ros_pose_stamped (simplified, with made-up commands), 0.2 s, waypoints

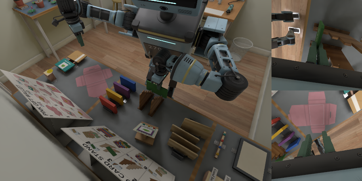R 382 -409 301, 0 0 -100, -52 -85 0, 28. L 360 78 120, 1 4 -100, 99 -15 0, 4. Base. Camera 890 211 785, -54 -29 -79, -44 90 -3
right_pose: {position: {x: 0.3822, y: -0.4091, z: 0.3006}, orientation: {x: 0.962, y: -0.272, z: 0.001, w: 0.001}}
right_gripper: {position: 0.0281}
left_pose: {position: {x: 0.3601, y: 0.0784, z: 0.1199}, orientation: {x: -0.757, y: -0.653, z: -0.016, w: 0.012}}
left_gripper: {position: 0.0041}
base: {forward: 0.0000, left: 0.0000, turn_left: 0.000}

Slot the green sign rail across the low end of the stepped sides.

right_pose: {position: {x: 0.3821, y: -0.4090, z: 0.3005}, orientation: {x: 0.962, y: -0.272, z: 0.001, w: 0.001}}
left_pose: {position: {x: 0.3642, y: 0.0789, z: 0.1168}, orientation: {x: -0.757, y: -0.653, z: -0.016, w: 0.012}}
left_gripper: {position: 0.0000}
base: {forward: -0.0002, left: -0.0001, turn_left: 0.000}
